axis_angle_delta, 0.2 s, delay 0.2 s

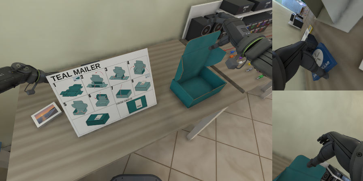R 557 -262 1170, 75 24 -62, 60 17 78, 77, tips 13 -6 105, 18 84 105, 4 84 105, -10 84 102, -23 83 88. L 591 412 852, 27 8 -96, -38 92 -3, 81, tips 13 9 104, 18 -87 104, 3 -86 105, -10 -86 102, -23 -84 88. Base. Head 0 52. Camera 129 0 1402, 61 0 -79, 0 -100 0

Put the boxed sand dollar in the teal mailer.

right position: 0.0 0.0 0.8; gripper: 7.7; thumb: 0.1 0.0 0.0; index: 0.0 0.0 0.0; middle: 0.0 0.0 0.0; ring: 0.0 0.0 0.0; little: 0.0 0.0 0.0
left position: 0.0 0.0 0.9; gripper: 6.8; thumb: -0.2 -2.0 0.3; index: 0.0 0.9 0.2; middle: 0.0 0.8 0.0; ring: 0.0 0.4 0.1; little: 0.0 0.0 0.0
base: 0.0 0.0 0.0
